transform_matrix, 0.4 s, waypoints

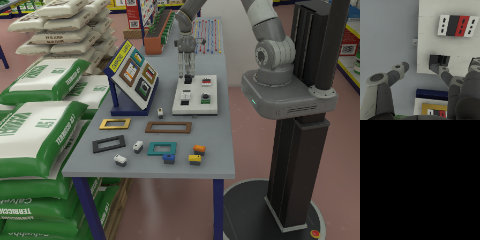R 311 -506 95, -2 -7 -100, 25 97 -7, 54, tips 0 -40 176, 30 123 158, 0 37 178, -30 119 162. Base. Camera 567 1040 773, -10 -83 -55, -98 16 -7
matrix: -0.968 0.250 -0.020 0.311 0.250 0.966 -0.066 -0.506 0.003 -0.069 -0.998 0.095; gripper: 0.054; thumb: 0.000 -0.040 0.176; index: 0.030 0.123 0.158; middle: 0.000 0.037 0.178; ring: -0.030 0.119 0.162
base: 0.000 0.000 0.000

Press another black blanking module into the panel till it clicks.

matrix: -0.968 0.250 -0.014 0.311 0.251 0.966 -0.061 -0.506 -0.002 -0.063 -0.998 0.087; index: 0.030 0.124 0.158; ring: -0.030 0.124 0.157
